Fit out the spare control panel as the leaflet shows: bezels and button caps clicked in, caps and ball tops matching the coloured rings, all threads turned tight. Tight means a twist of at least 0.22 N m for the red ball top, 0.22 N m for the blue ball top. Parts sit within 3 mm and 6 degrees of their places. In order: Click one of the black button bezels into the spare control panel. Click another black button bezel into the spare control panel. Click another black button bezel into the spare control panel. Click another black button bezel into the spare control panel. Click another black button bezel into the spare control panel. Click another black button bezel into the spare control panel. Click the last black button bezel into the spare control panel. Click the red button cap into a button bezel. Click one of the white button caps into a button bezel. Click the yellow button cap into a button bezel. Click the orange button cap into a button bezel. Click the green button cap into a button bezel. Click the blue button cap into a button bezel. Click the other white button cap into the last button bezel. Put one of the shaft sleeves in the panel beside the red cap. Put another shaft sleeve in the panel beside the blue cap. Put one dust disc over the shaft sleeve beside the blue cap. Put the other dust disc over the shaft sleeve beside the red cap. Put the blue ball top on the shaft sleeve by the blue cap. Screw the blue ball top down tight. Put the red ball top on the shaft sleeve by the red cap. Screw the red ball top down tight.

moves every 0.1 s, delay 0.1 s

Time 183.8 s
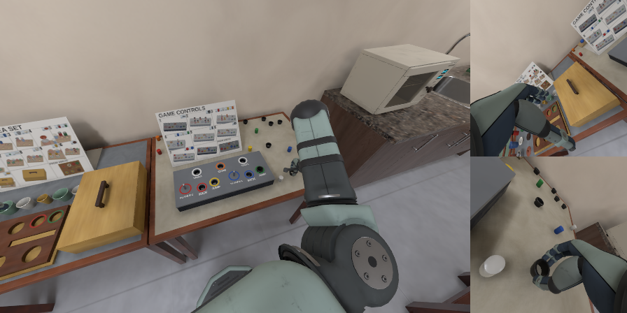C549 R575668371501600500518499598028t513518604i520560605m505559605r492534551e546559333 L380580273500600500550500413080t513510603i518411604m503411605r489410602e386543189 E470549

R452471493r500500498
R449476492r500501498
R448481491
R446485492
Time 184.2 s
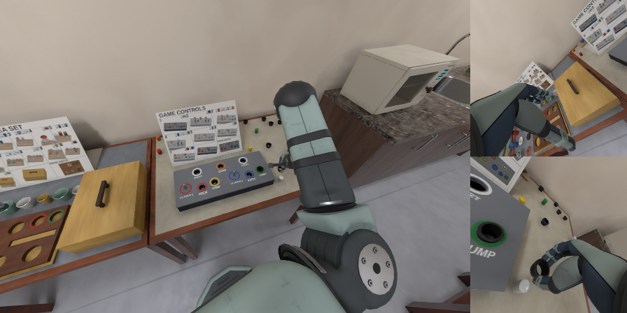C549 R552655368501600501518499598028t513518604i521559605m505558605r492535548e528543327 L380580274500600500550500413080t513510603i518411604m503411605r489410602e386543190 E470549

R446489492
R446493491t502520494r499501499
R447498492e458500479
R452503493e463506481
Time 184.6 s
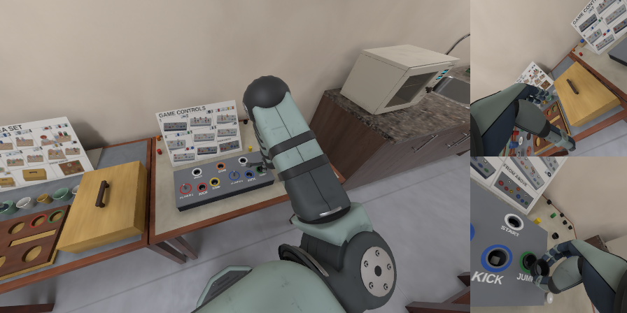C549 R529652365500600501518499598028t513519604i521559605m505558605r491536547e510540318 L380580274500600500550500413080t513510603i518411604m503411605r489410602e386543190 E470549

R463509494
R477512496
R490508499
hold
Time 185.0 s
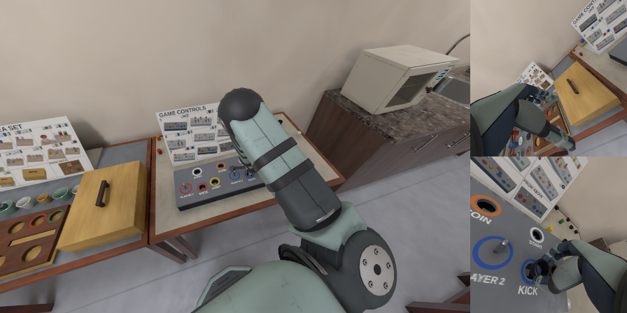C549 R517656364500600500519500598028t513519604i521559605m505558605r491536547e502543315 L380580274500600500550500413080t513510603i518411604m503411605r489410602e387543190 E470549

R502500500
hold
hold
hold
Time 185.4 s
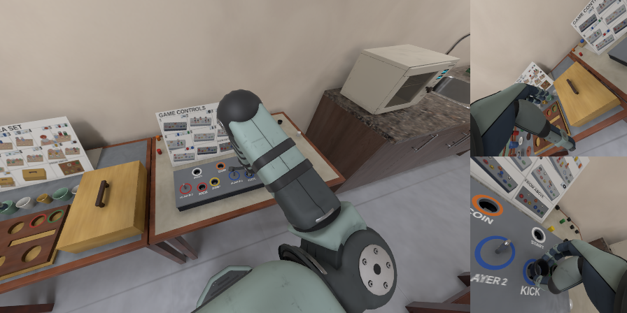C549 R517656364500600500518500598028t513519604i521559605m505558605r491536547e502543315 L380580273500600500550501413080t513510603i518411604m503411605r489410602e386543190 E470549

R501500500
R501502500
R501504499
R501505499
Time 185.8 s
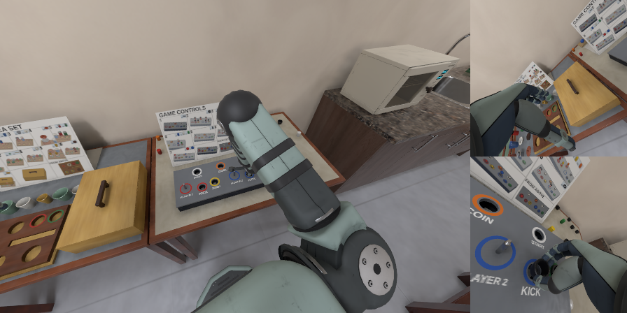C549 R517657364500600500518500598028t513519604i521559605m505558605r491536547e502544315 L380580273500600500550500413080t513510603i518411604m503411605r489410602e386543190 E470549

R501505499
R502506500
R502506500
R501505500
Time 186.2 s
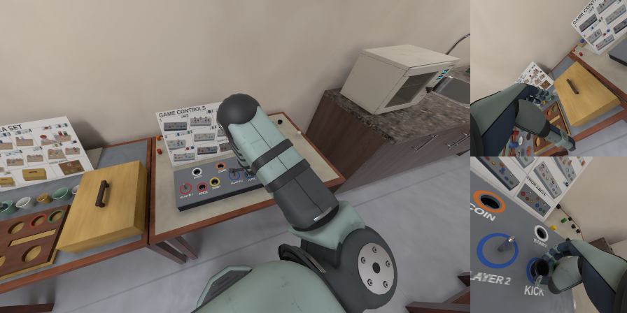C549 R517659364500600500518500598028t513519604i521559605m505558605r491536547e502546316 L380580273500600500550500413080t513510603i518411604m503411605r489410602e386543190 E470549

hold
R501500499
Ri498489497m501492498
hold
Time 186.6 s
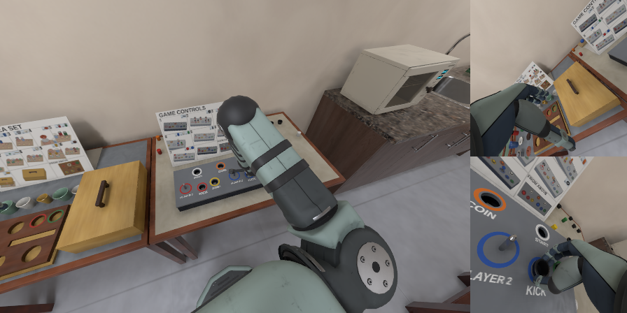C549 R517660364500600500518500598028t513519604i520559605m505559605r491536547e502547316 L380580273500600500550500413080t513510603i518411604m503411605r489410602e386543190 E470549

Rt501512498i499493499m500495499
R501501500t500502500i500499500m499499500
Rt500499500i501500500m499500499
R500499499i500501500
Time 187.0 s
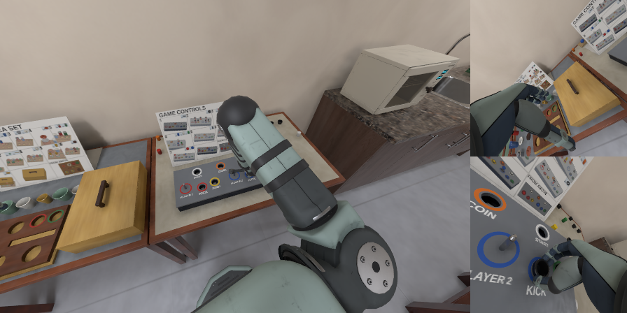C549 R517661364500600500518500598031t513517605i521560606m505560605r491536547e501547316 L380580273500600500550500413080t513510603i518411604m503411605r489410602e386543190 E470549

R500496499t500500499m500501500
R501492499t500499500i500501500m500501500 L502499499
R501491500t500496500i500504500m500504500
R501494500
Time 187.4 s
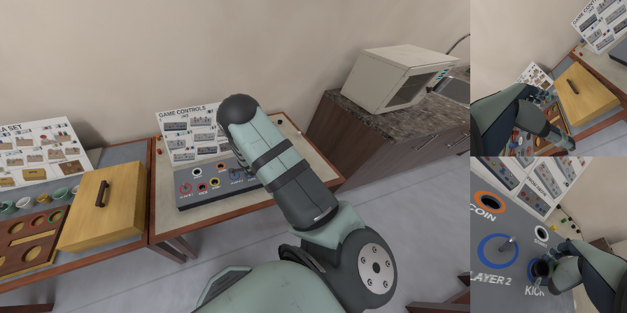C549 R517658364500600500518500598034t512515604i521562606m505561605r491536547e502545315 L380580273500600500550500413080t513510603i518411604m503411605r489410602e386543190 E470549

Rt500498500m500503500r500499502
Rm500502500r500499504
Rr500499504
Rt500504500i499496499m500497500r501499507
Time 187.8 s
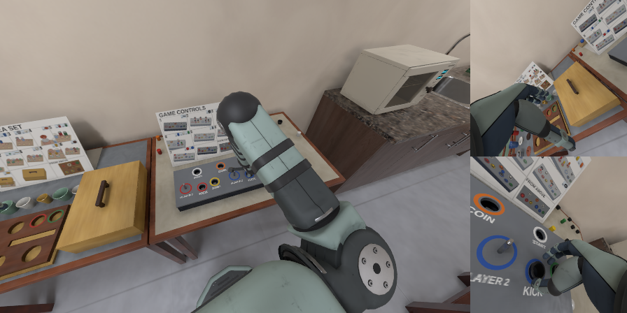C549 R517658364500600500518500598039t512513604i521565606m505564605r491535550e502545315 L380580273500600500550500413080t513510603i518411604m503411605r489410602e386543190 E470549

R502499499t500507500i499493499m500493500
Rt500510500i500490500m500490500
R501499500t500507500i500495500m500495500r500500501
Rt501513497i499495499m500495498r500500499
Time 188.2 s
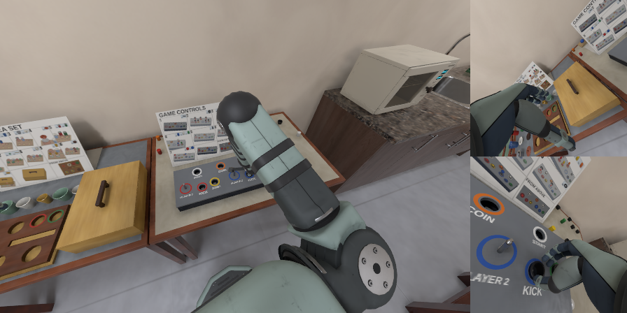C549 R517657364500600500518500598022t513522604i520556605m505556605r492534555e502544315 L380580273500600500550500413080t513510603i518411604m503411605r489410602e386543190 E470549

R501500500t500499500i500499500m500499500r499500500
Rt500500501i500497501m500497501
Rt500501500i500499500m500499500
Rt502520493i499491497m500491496r500500498
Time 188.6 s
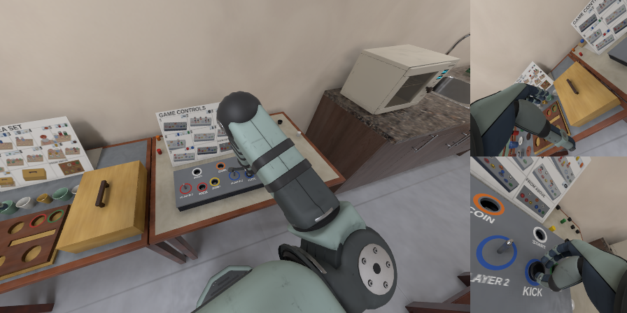C549 R517657364500600500518500598017t513524604i520554605m505554605r491534555e502544315 L380580273500600500550500413080t513510603i518411604m503411605r489410602e386543190 E470549

R501501499t500501500i500499500m500499500r501500500
Rt500503500i500498500m500498500
R501501500t501511496i499493498m500494498r500500499
R501501500t499495502i500502501m500502501r500500501
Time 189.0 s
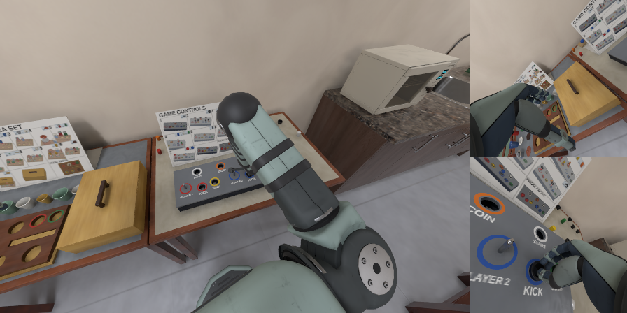C549 R517658364500600500518500598003t513534602i519549604m505549603r492534555e502545315 L380580273500600500550500413080t513510603i518411604m503411605r489410602e386543190 E470549

R502502500
R501503500r500500501
R501506499
R501508499
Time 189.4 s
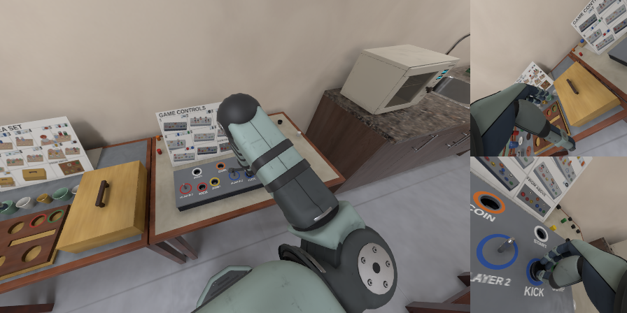C549 R517659364500600501518499598012t512528604i519551605m505552605r492534555e502546316 L380580273500600500550501413080t513510603i518411604m503411605r489410602e386543190 E470549

Rt501498500i501501500
Rt501497500i501501500
R501507499i501501500
hold
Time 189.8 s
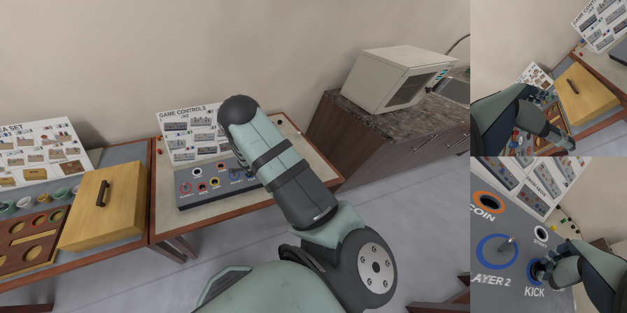C549 R517659365500600501518499598012t513527604i520551605m505552605r492534555e502547317 L380580274500600501550501413080t513510603i518411604m503411605r489410602e386543191 E470549

Rt500497501
Rt501500500i500501500m500499500
R501504498
R501498498t500495501i500506501m500505501
R501487497t500487501i500513501m500513501
R503470493t500484501i500515500m500515500
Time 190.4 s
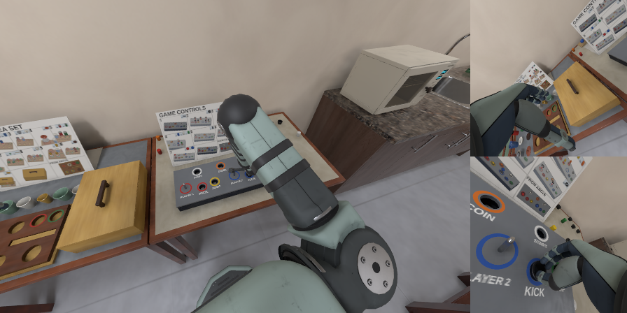C549 R517658364500600500518500598017t513525604i520555605m505554605r492534555e502544315 L380580274500600500550500413080t513510603i518411604m503411605r489410602e386542190 E470549

R505457487i500511500
R507455482
R508457479m500502500e515460476
R509462478e520462477
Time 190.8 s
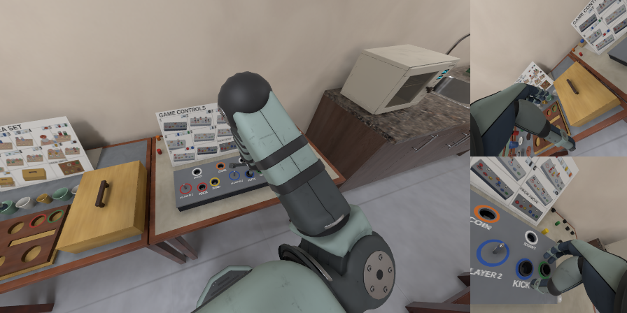C549 R519642358500600501518499598044t513511605i520568605m505567605r492534555e506527306 L380580273500600501550501413080t513510603i518411604m503411605r489410602e386543190 E470549

R509468480
R508476483
R505484487
R503493493
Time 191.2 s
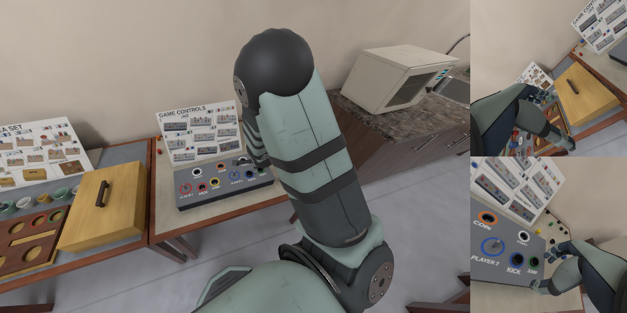C549 R521630351500600501518499598045t513510605i520568606m505568605r492534555e510518298 L380580274500600500550500413080t513510603i518411604m503411605r489410602e386543190 E470549

hold
hold
hold
hold
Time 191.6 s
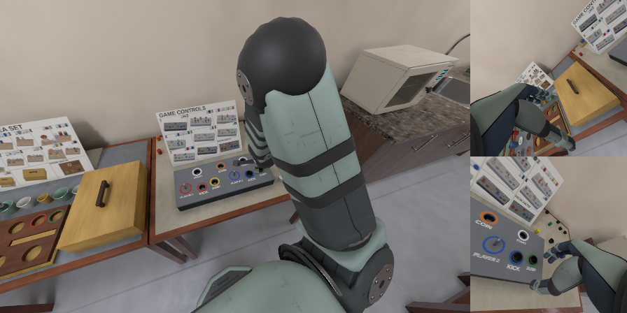C549 R522628350500600500518500598045t513510605i520568606m505568605r492534555e511517296 L380580274500600500550500413080t513510603i518411604m503411605r489410602e386543190 E470549

hold
B503497501
B510491504
B518483507
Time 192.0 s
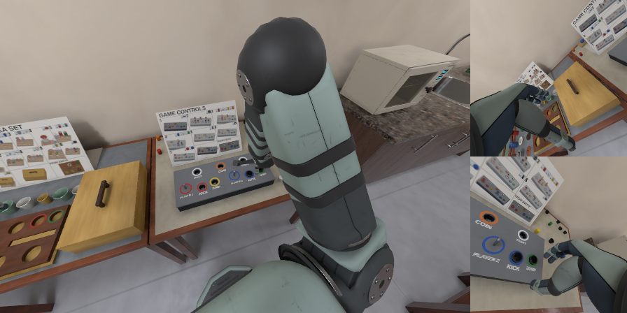C549 R522628350500600501518499598045t513510605i520568606m505568605r492534555e512517299 L380580274500600501550501413080t513510603i518411604m503411605r489410602e387543192 E470549

B526475510
B534468513
B541463516
B545459517
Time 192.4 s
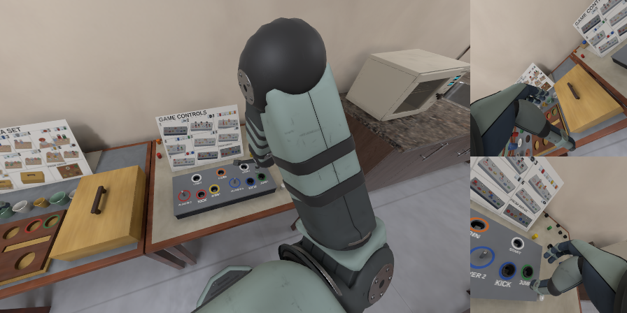C549 R522628350500600500518500598045t513510605i520568606m505568605r492534555e512517301 L380580274500600501550501413080t513510603i518411604m503411605r489410602e387542194 E470549

B547457518
B549455519
B551454520
B550454519
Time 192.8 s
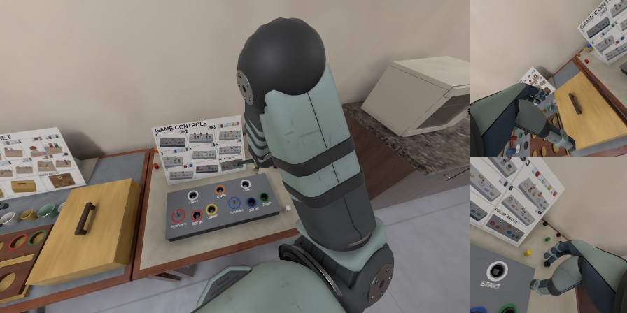C549 R521628350500600500518500598045t513510605i520568606m505568605r492534555e512517300 L380580274500600501550501413080t513510603i518411604m503411605r489410602e387543193 E470549

B547457518
B543460516
B538465515
B532471512
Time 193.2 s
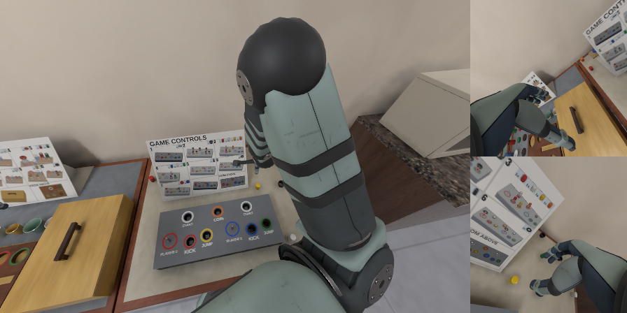C549 R521629349500600500518500598045t513510605i520568606m505568605r492534555e511517297 L380580273500600500550500413080t513510603i518411604m503411605r489410602e387543190 E470549

B524478509
B515486506
B507493503
hold
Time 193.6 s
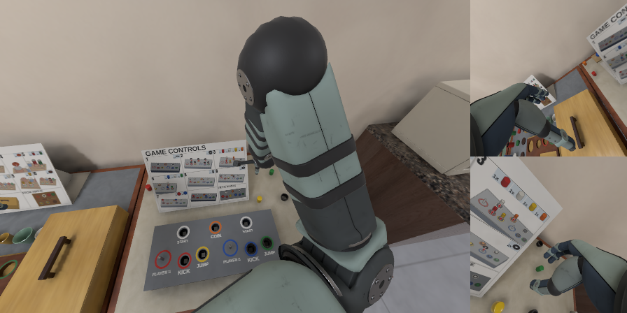C549 R522629348500600500518500598045t513510605i520568606m505568605r492534555e511516294 L380580273500600500550500413080t513510603i518411604m503411605r489410602e386543188 E470549

hold
hold
hold
hold
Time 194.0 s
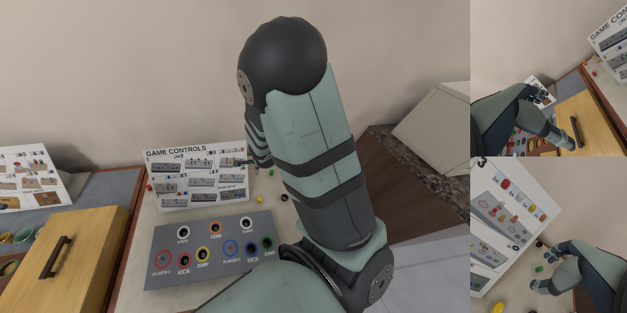C549 R522628350500600501518499598045t513510605i520568606m505568605r492534555e511517297 L380580274500600501550501413080t513510603i518411604m503411605r489410602e386543190 E470549

hold
hold
hold
hold
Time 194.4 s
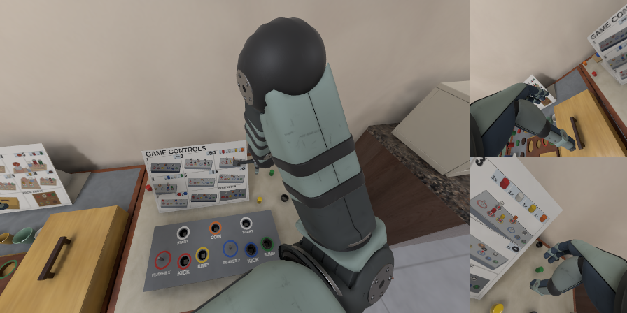C549 R522629349500600500518500598045t513510605i520568606m505568605r492534555e511517296 L380580273500600500550500413080t513510603i518411604m503411605r489410602e386543189 E470549

hold
R508496508
R516494517
R526499528
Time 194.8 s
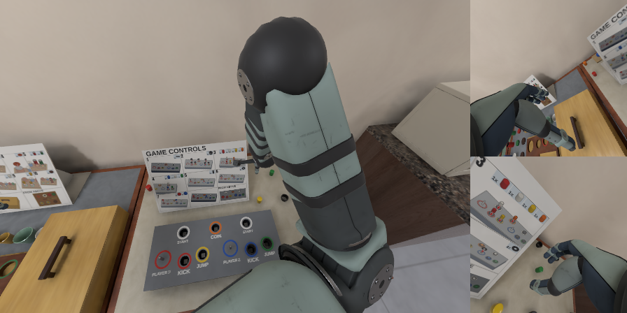C549 R524627352500600500518500598045t513510605i520568606m505568605r492534555e515516298 L380580274500600500550500413080t513510603i518411604m503411605r489410602e386543190 E470549

R533507536
R537514539
R536517538
R535519537
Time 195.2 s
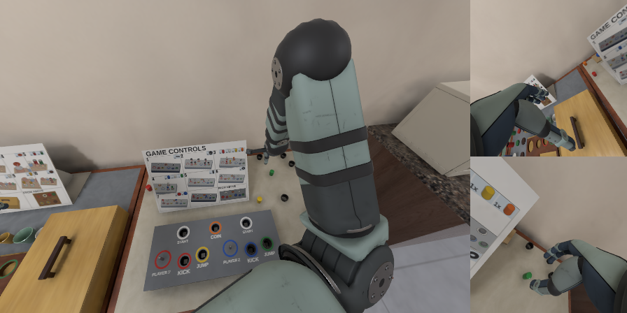C549 R537631366500600500519500598045t513510605i520568606m505568605r492534555e528522312 L380580274500600500550501413080t513510603i518411604m503411605r489410602e386543190 E470549

R534520537
R534522536
R534524535
R532525535
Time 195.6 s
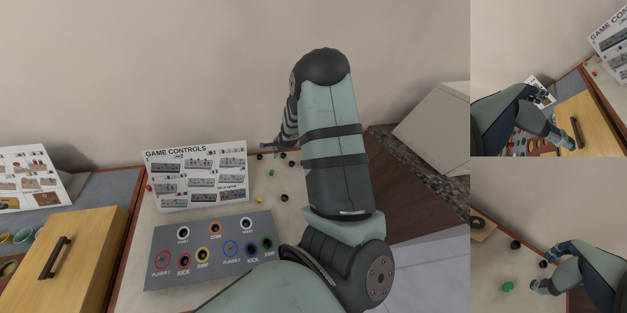C549 R549639380501600500518500598045t513510605i520568606m505568605r492534555e536530321 L380580273500600500550501413080t513510603i518411604m503411605r489410602e386543189 E470549

R532527535
R530530533
R528532530501499501500
R525535527
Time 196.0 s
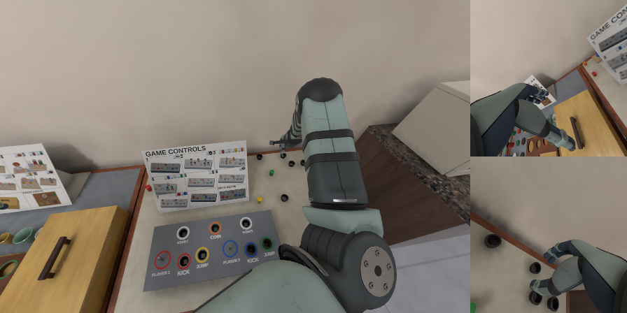C549 R564653397501600500518500598045t513510605i520568606m505568605r492534555e547551331 L380580273500600500550501413080t513510603i518411604m503411605r489410602e386543189 E470549

R521535522
R513531514
R506524506
R502513501
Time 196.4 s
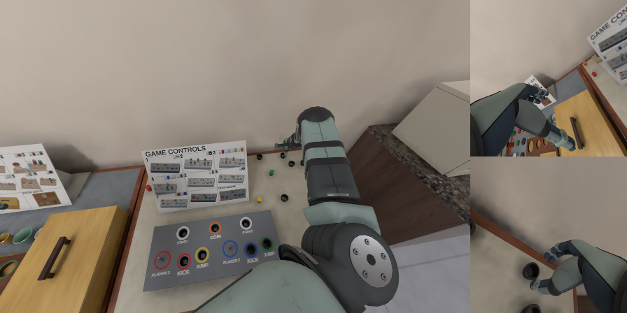C549 R571667405500600500517500598045t513510605i520568606m505568605r492534555e552568334 L380580273500600500550501413080t513510603i518411604m503411605r489410602e386543189 E470549

hold
R499499499
hold
R500500499t500503500i500498500m500498500
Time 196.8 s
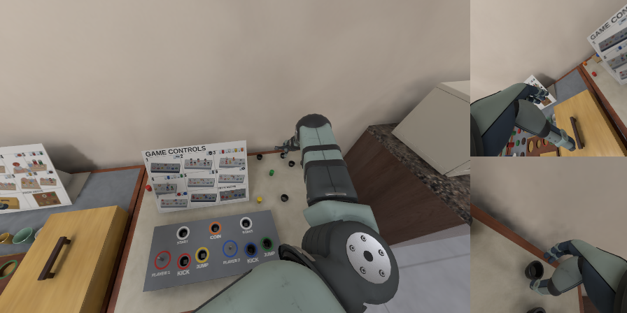C549 R572669405500600501517499598045t513510605i520568606m505568605r492534555e552570335 L380580273500600500550501413080t513510603i518411604m503411605r489410602e386543189 E470549

R500504499t500506500i500495500m500495500
R499508499
R499508500t500505500i500495500m500495500
R500507499t500504500i500494500m500495500
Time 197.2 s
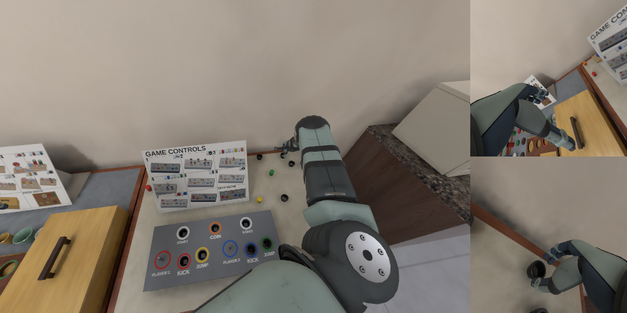C549 R572671405500600501517499598037t513515605i520564606m505564605r492534555e552571335 L380580273500600500550500413080t513510603i518411604m503411605r489410602e386543189 E470549

Rt500504500i500494500m500495500
R500501498t499500500i500499500m500495500
Rt500505499i500498499m500499499
R500500499t501513497i499494498m500496498r500500498
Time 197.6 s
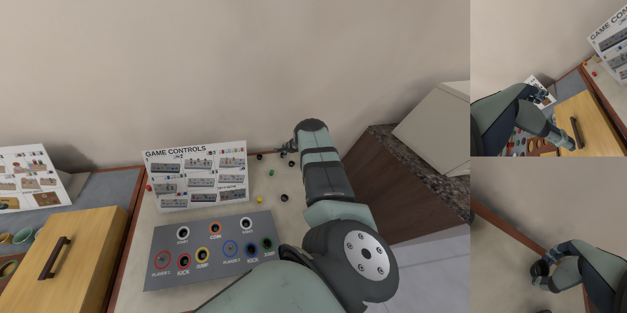C549 R571673405500600501517499598031t513516605i520560606m505559606r492534555e552573335 L380580273500600500550500413080t513510603i518411604m503411605r489410602e386543189 E470549

Rt502520495i499490498m500493497
Rt502520495i499490498m500492498r500500497
Rt502520495i499489498m500491498
Rm500491497r500500498
Rr500500498
Ri498489497r500500498
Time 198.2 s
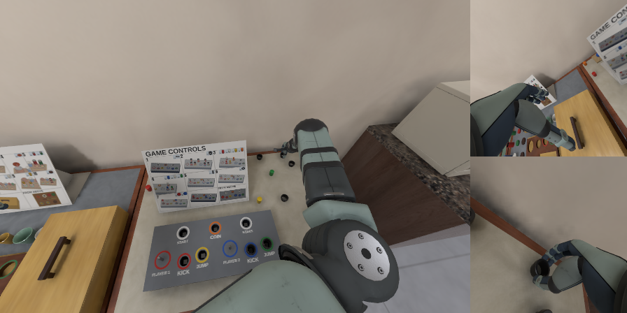C549 R571673405500600501517499598028t513519604i520560605m505559605r492534551e552573335 L380580273500600500550500413080t513510603i518411604m503411605r489410602e386543189 E470549

hold
R499500498r500500498
hold
hold
Rt502520494r500501498
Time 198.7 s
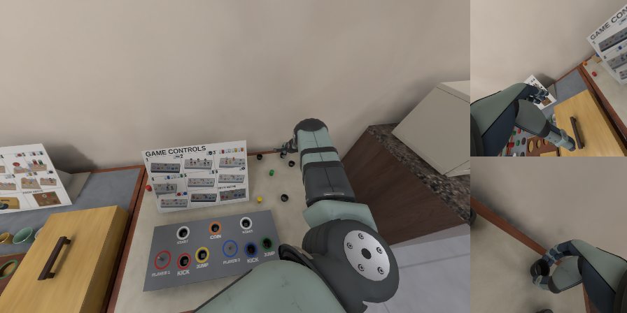C549 R571673405500600501517499598028t513518604i520559605m505558605r492534549e552573335 L380580273500600500550500413080t513510603i518411604m503411605r489410602e386543189 E470549

hold
R500494497500498500500
R498485492500495500500
R492476482500491500500r500501499
R484471468500485500500
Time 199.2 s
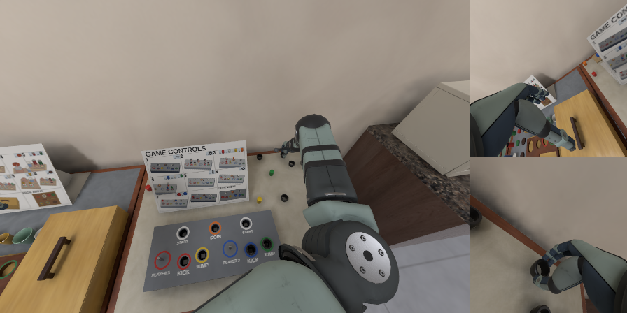C549 R570668401500600501510499599028t513519604i520559605m505558605r492535547e552566334 L380580273500600500550500413080t513510603i518411604m503411605r489410602e386543189 E470549

R479471458500482500500
R476474453500481500500
R473479454500481500500
R471482455499480500500
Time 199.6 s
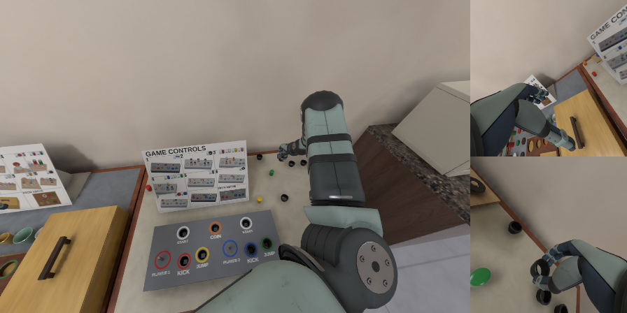C549 R561658386500600501487499599028t513519604i520559605m505558605r492536546e550552332 L380580273500600500550501413080t513510603i518411604m503411605r489410602e386543190 E470549

R469484455499480500500
R467485455499480501500
R465486455500480501500
R465488456500481500500e485486493
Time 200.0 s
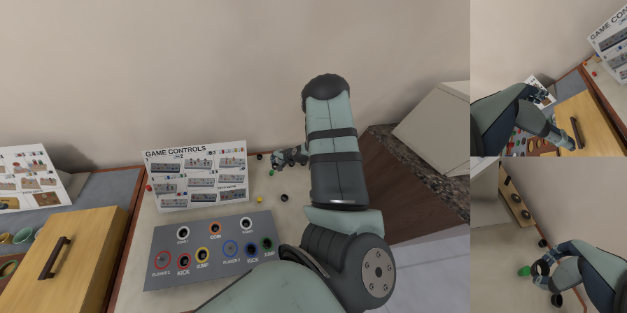C549 R548652367500600501460500591028t513519604i520559605m505558605r492536546e546542328 L380580273500600500550500413080t513510603i518411604m503411605r489410602e386543189 E470549

R464489458499481500500e483488493
R462491459499480500500
R460492459499480501500
R460493459499481501500
